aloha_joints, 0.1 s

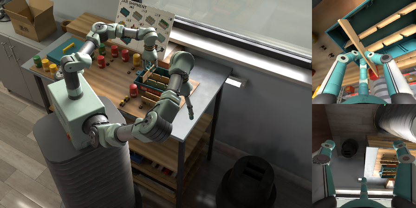R joints -23 132 55 96 -97 134 81, 377 -319 1274, 0 0 -100, 0 100 0, 142, tips 0 -82 147, 71 41 147, -71 41 147. L joints 102 39 -103 82 -109 106 -51, 554 247 990, -7 -4 -100, 51 -86 0, 0, tips 0 9 146, 6 -5 144, -4 -5 145. Torso joints 358. Base. Camera -235 -1147 2340, 36 60 -72, 85 -53 -2
[1.784, 0.672, -1.791, 1.432, -1.911, 1.853, -0.887, 0.00, 0.000, 0.009, 0.146, 0.006, -0.005, 0.144, -0.004, -0.005, 0.145, -0.398, 2.300, 0.963, 1.680, -1.698, 2.336, 1.414, 1.00, 0.000, -0.082, 0.147, 0.071, 0.041, 0.147, -0.071, 0.041, 0.147, 0.358, 0.000, 0.000, 0.000]

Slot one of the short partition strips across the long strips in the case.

[1.777, 0.674, -1.792, 1.436, -1.925, 1.836, -0.876, 0.23, 0.000, -0.019, 0.127, -0.022, 0.013, 0.118, 0.024, 0.015, 0.117, -0.399, 2.300, 0.963, 1.680, -1.698, 2.335, 1.414, 1.00, 0.000, -0.082, 0.147, 0.071, 0.041, 0.147, -0.071, 0.041, 0.147, 0.358, 0.000, 0.000, 0.000]
